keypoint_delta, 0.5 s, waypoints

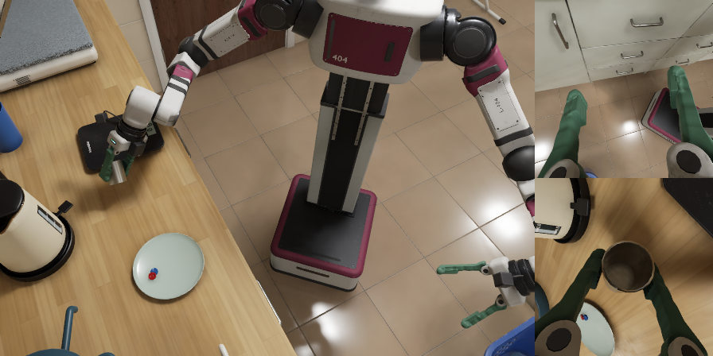R -386 925 642, -46 81 -37, 50 58 65, 44. L 391 900 312, -75 66 -5, -38 -37 85, 100. Camera 1908, 0 83 56, 100 0 0

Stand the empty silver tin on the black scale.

R496495565475507557432465568 L500500500
